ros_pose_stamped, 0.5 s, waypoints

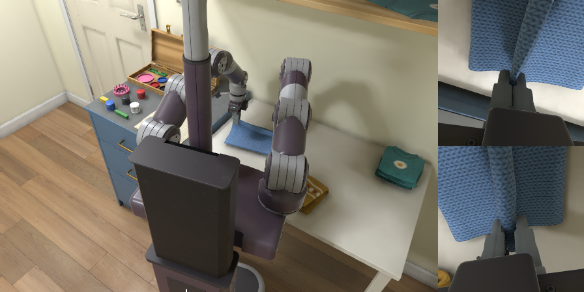R 539 -105 817, 0 0 -100, 100 -4 0, 14. L 566 104 821, 0 0 -100, -100 4 0, 5. Base. Camera -556 -230 1751, 69 26 -68, 35 -94 0
right_pose: {position: {x: 0.5389, y: -0.1050, z: 0.8166}, orientation: {x: -0.720, y: -0.694, z: 0.001, w: 0.002}}
right_gripper: {position: 0.0138}
left_pose: {position: {x: 0.5657, y: 0.1039, z: 0.8208}, orientation: {x: 0.694, y: -0.720, z: 0.000, w: 0.002}}
left_gripper: {position: 0.0055}
base: {forward: 0.0000, left: 0.0000, turn_left: 0.000}

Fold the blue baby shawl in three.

right_pose: {position: {x: 0.5487, y: -0.1056, z: 0.8042}, orientation: {x: -0.721, y: -0.693, z: 0.000, w: 0.001}}
right_gripper: {position: 0.0073}
left_pose: {position: {x: 0.5778, y: 0.1034, z: 0.8047}, orientation: {x: 0.694, y: -0.720, z: 0.001, w: 0.001}}
left_gripper: {position: 0.0044}
base: {forward: 0.0002, left: 0.0000, turn_left: 0.000}
